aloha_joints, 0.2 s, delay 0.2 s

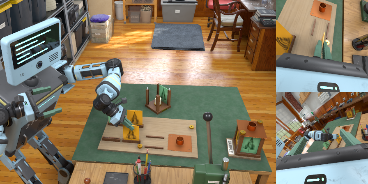R joints 96 50 -14 134 -88 60 42, 405 -139 415, 48 87 -7, 81 -47 -35, 110. L joints 129 32 -98 109 -129 89 99, 607 152 116, 69 21 -70, 32 -95 3, 6. Torso joints 371. Base. Camera 1130 -783 1028, -39 75 -54, 89 45 -2
[2.260, 0.551, -1.718, 1.911, -2.247, 1.546, 1.736, 0.05, 1.677, 0.875, -0.236, 2.333, -1.535, 1.044, 0.734, 1.00, 0.371, 0.000, 0.000, 0.000]

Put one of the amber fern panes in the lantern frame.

[2.280, 0.554, -1.699, 1.912, -2.221, 1.561, 1.718, 0.00, 1.677, 0.875, -0.235, 2.334, -1.535, 1.044, 0.735, 1.00, 0.371, 0.000, 0.000, 0.000]
